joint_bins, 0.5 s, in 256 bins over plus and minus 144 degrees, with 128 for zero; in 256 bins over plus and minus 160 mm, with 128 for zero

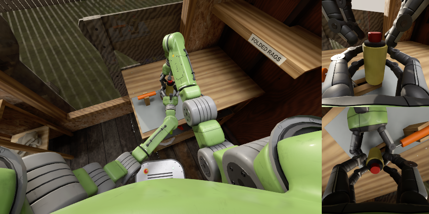R joints -10 13 73 24 124 142 58, 579 -111 948, -1 0 -100, 23 97 0, 38, tips 18 -27 146, 18 27 146, -18 28 146, -18 -28 147. L joints -47 2 14 70 73 47 -6, 595 -118 893, 99 -12 0, -12 -99 0, 47, tips 18 30 146, 18 -33 147, -18 -33 146, -18 31 146. Torso joints 685. Base. Camera 99 -7 1514, 49 -5 -87, -10 -100 0

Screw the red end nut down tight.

130 129 132 120 132 122 73 78 128 128 128 128 128 128 128 128 128 128 128 128 128 128 128 128 128 128 128 65 128 128 128 128 128 128 128 128 128 128 128 128 127 128 128 128
